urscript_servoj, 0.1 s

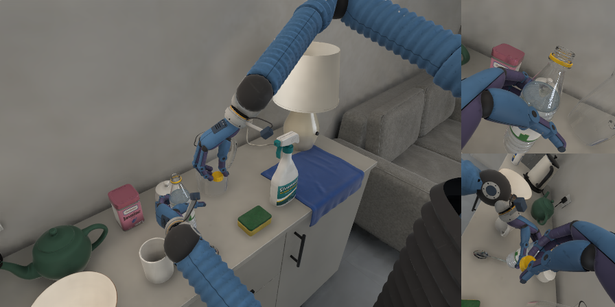R joints 117 46 -123 116 68 -47 59, 695 -168 1055, 0 -1 -100, 93 37 0, 27, tips 14 22 145, 23 65 142, 6 63 142, -10 58 137. L joints 42 11 -42 81 68 -45 43, 797 -182 926, -23 -88 -42, -97 23 6, 79, tips 15 9 141, 23 -85 142, 6 -85 142, -10 -86 137. Torso joints 431. Camera 601 461 1562, 8 -82 -57, -100 -9 -1
servoj([2.0404, 0.8059, -2.1436, 2.0259, 1.1796, -0.8193, 1.0289]) # right
rq_move(196) # right
set_thumb([0.014, 0.022, 0.145]) # right
set_index([0.023, 0.065, 0.142]) # right
set_middle([0.006, 0.063, 0.142]) # right
set_ring([-0.010, 0.058, 0.137]) # right
servoj([0.7379, 0.1906, -0.7358, 1.4172, 1.1819, -0.7796, 0.7587]) # left
rq_move(82) # left
set_thumb([0.015, 0.009, 0.141]) # left
set_index([0.023, -0.085, 0.142]) # left
set_middle([0.006, -0.085, 0.142]) # left
set_ring([-0.010, -0.086, 0.137]) # left
set_torso([0.431])

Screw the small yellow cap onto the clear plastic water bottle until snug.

servoj([2.0374, 0.8151, -2.1365, 1.9459, 1.4603, -0.6829, 0.5520]) # right
rq_move(229) # right
set_thumb([0.016, 0.040, 0.144]) # right
set_index([0.022, 0.053, 0.139]) # right
set_middle([0.006, 0.057, 0.140]) # right
servoj([0.7373, 0.1905, -0.7357, 1.4159, 1.1830, -0.7789, 0.7567]) # left
rq_move(87) # left
set_thumb([0.015, 0.011, 0.143]) # left
set_index([0.023, -0.080, 0.142]) # left
set_middle([0.006, -0.080, 0.142]) # left
set_ring([-0.010, -0.081, 0.137]) # left
set_torso([0.432])
